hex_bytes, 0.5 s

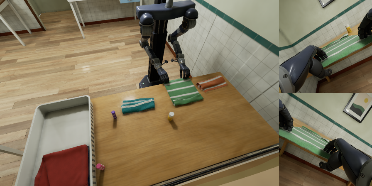R 259 929 832, 32 78 -54, 20 -61 -76, 43, tips 15 17 124, 21 75 125, 4 76 126, -12 76 122, -27 78 109. L 430 926 878, -1 78 -63, -20 62 76, 43, tips 15 -17 125, 21 -76 125, 4 -76 125, -12 -76 122, -28 -78 109. Base. Camera 1733, -1 80 59, 100 1 0

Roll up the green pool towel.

7EA85A8A95B88127A58C58008008008008008008008008008008008008008008007DD7A28A9A608038688B1800800800800800800800800800800800800800800800800800800
